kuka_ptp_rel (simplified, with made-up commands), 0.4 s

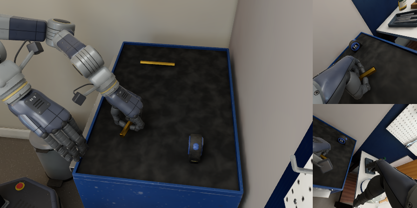R joints -51 70 31 76 -47 -98 5, 566 38 185, 0 0 -100, 100 0 0, 96, tips 15 -12 123, 21 106 124, 4 106 125, -13 107 122, -28 104 102. L joints 45 69 -75 82 45 -70 37, 618 241 33, 0 0 -100, -100 -5 0, 3, tips 17 -33 107, 18 -58 106, 7 -45 63, -10 -43 56, -22 -42 51. Torso joints 631. Camera 927 -245 691, -29 65 -70, 91 41 0

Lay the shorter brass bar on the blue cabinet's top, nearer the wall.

R: PTP_REL {A1 0.01, A2 -0.08, A3 0.04, A4 0.05, A5 0.04, A6 0.05, A7 -0.02}
L: PTP_REL {A1 1.87, A2 3.03, A3 2.49, A4 -8.83, A5 2.96, A6 1.78, A7 -4.25}
L: GRIP(0.0)
